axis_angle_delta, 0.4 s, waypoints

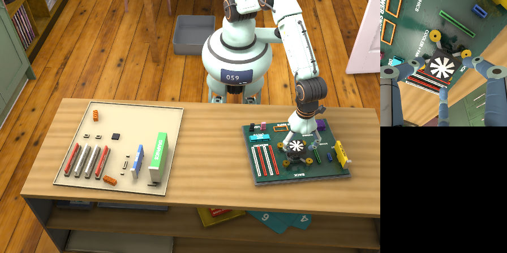R 566 213 109, 1 0 -100, 99 17 1, 76, tips 0 -46 147, 40 23 146, -40 23 146. Base. Camera 1472 -49 1176, -67 -9 -74, -9 100 -4

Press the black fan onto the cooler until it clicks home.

position: 0.0 0.0 0.0; gripper: 4.7; thumb: 0.0 1.8 0.0; index: -1.4 -0.8 0.0; middle: 1.4 -0.8 0.0
